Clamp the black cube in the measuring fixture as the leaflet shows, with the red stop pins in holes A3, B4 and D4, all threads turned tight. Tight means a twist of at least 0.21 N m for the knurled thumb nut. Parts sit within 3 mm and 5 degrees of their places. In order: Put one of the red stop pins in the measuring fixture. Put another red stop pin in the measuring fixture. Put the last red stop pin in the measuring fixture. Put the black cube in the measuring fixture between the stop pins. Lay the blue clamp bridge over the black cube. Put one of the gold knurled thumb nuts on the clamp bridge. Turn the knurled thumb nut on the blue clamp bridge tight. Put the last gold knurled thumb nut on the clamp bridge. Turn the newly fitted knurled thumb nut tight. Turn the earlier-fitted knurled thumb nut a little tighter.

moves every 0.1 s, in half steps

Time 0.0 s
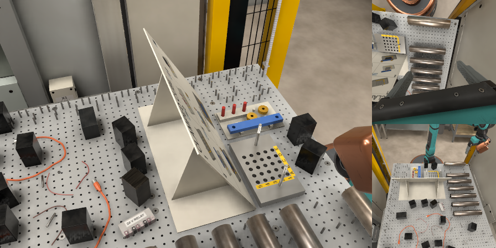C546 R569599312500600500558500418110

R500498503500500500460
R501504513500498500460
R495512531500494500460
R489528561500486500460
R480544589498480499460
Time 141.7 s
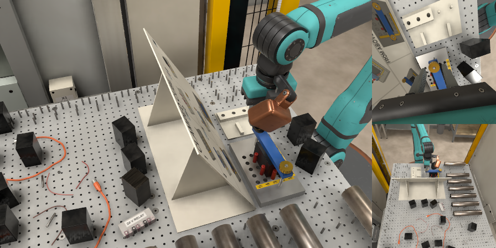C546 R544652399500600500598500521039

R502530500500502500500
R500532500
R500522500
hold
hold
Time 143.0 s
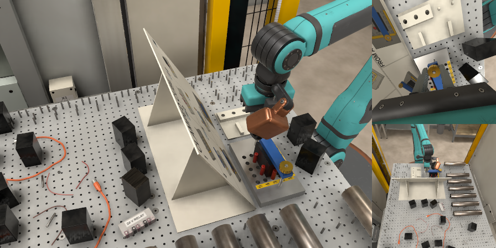C546 R544657399500600500598500520029

R500498500500592500500
R500498500500632500500
R500498500500642500500
R500498500500644500500
R500498500500644500500
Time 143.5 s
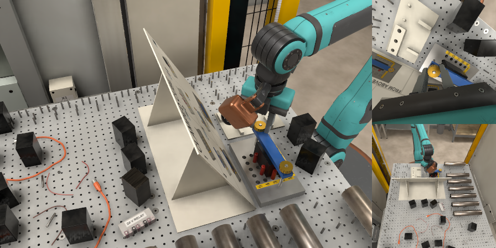C546 R544657399500600500582500442029

R500498500500646500500
R500498500500646500500
R500498500500646500500
R499498502500646500500
R500498502500646500500
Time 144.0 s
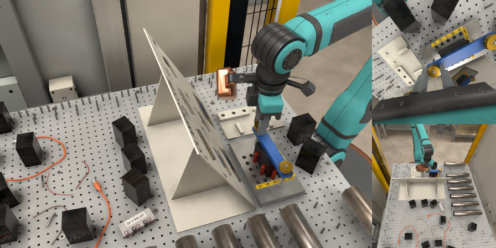C546 R544658399500600499502499400029

R502498502500638498500
R502498501499600498500
hold
R501498502500520500500
hold
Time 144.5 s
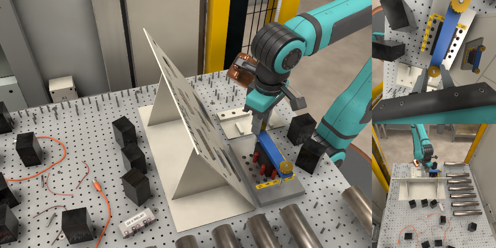C546 R544657399500600499433499425030

hold
hold
R501498501500534500500
R501498501500566500500
R501498501500594500500
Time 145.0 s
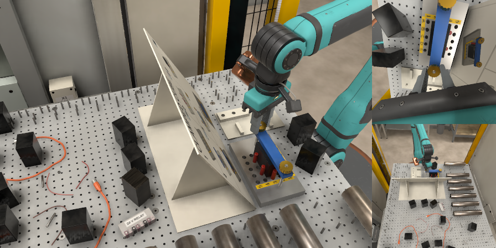C546 R544657399500600499423499437030

R502498501501596498500
R502498501501570498500
hold
R500498500500514500500
hold
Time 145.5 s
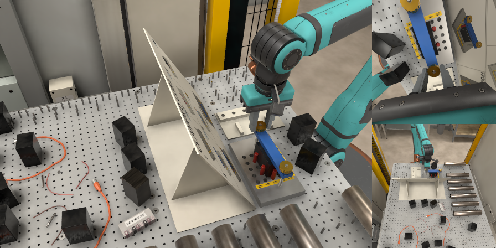C546 R544657399500600500403500477029

hold
hold
R500498500500540500500
R500498500500580500500
R500498500500612500500
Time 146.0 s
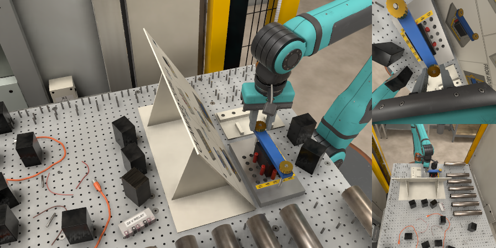C546 R544657399500600500400500502029

R500498500500622500500
R500500500500624500500
R501500502499618498500
R501500502500584500500
R501498502500548500500
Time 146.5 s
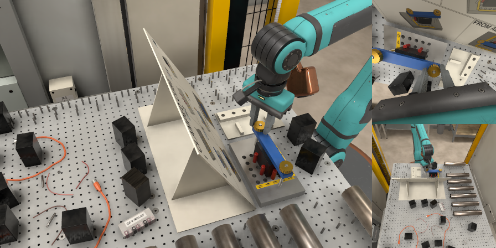C546 R544657399500600500428500569030

hold
hold
hold
hold
R501498501500500500510
R501498501500500500509
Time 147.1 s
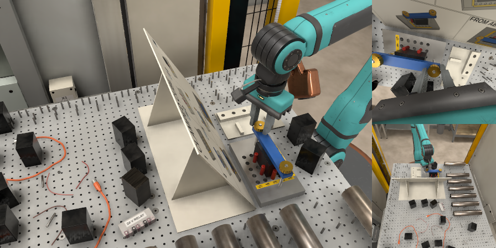C546 R544657399500600500433500575039

hold
hold
R500498500500474500500
R500498500500430500500
R500500500499388501500
R501500502498364501500
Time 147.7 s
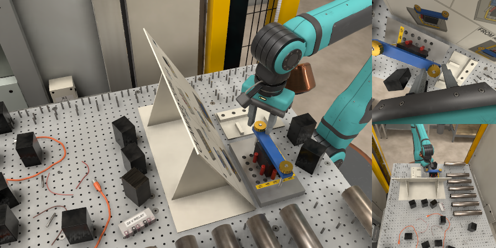C546 R544657399500600500414500551038

R501500502498358501500
R501498502500356500500
R500498500500356500500
R502498500500354502500
R502498501499354502500
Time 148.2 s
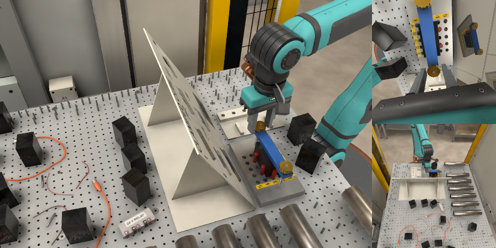C546 R544658399501600499412500452038

R502498501501356503500
R502498501500356503500
R500498500501356502500
R501498502500356500500
R500498500500356500500
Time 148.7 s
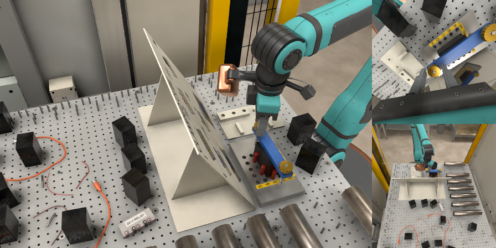C546 R544657399500600500498500400038

R502498500498356500500
R502498500498356500500
R502498501497380501500
R502500501499424502500
hold
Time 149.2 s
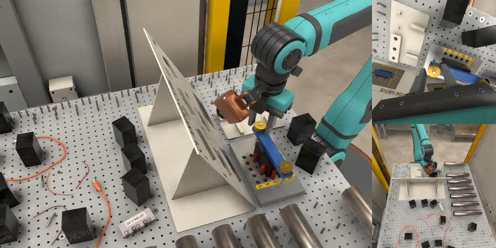C546 R544657399500600500576500435038

R501498502500492500500
R501498502500500500462
hold
hold
hold
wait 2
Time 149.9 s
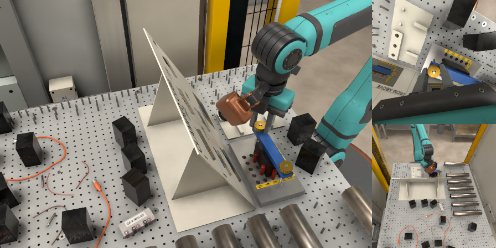C546 R544657399500600500581500441029

R500498500500546500500
R500498500500594500500
R500498500500632500500
R501500501500642500500
R502500501500644500500
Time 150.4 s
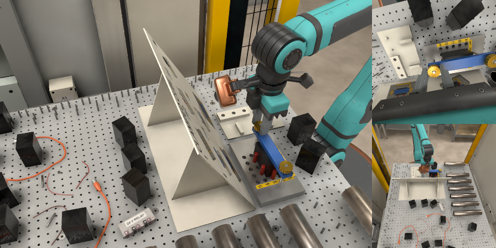C546 R544657399500600500523500403030

R500500500500638500500
R500498502500600498500
hold
hold
hold
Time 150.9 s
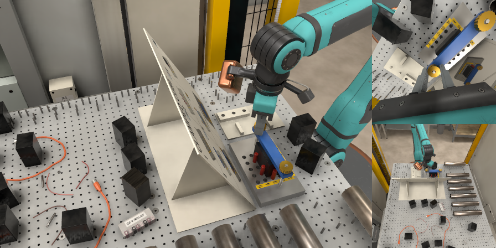C546 R544657399500600500470500405029

hold
R503498501500534500500
R503498501500568500500
R503498501500596500500
R501498502500598500500
R501498502500570500500
